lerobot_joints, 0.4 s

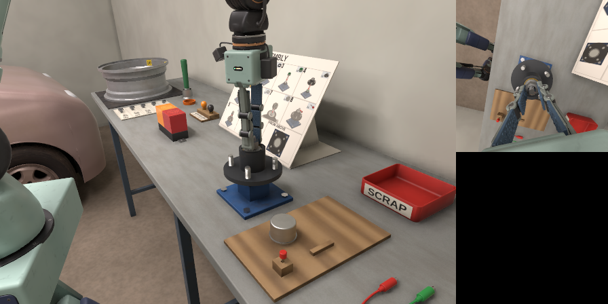R joints -31 21 -10 103 4 56 61, 463 185 154, 0 0 -100, 66 75 0, 26. Torso joints 351. Camera 301 -425 415, 16 89 -42, 98 -20 -6
{"j1.pos": -31.2, "j2.pos": 21.2, "j3.pos": -10.0, "j4.pos": 102.6, "j5.pos": 4.4, "j6.pos": 56.5, "j7.pos": 60.6, "grip.pos": 19, "t1.pos": 350.8}

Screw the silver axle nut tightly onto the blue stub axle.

{"j1.pos": -38.7, "j2.pos": 21.8, "j3.pos": -19.4, "j4.pos": 103.0, "j5.pos": 8.6, "j6.pos": 56.5, "j7.pos": 108.0, "grip.pos": 15, "t1.pos": 350.7}
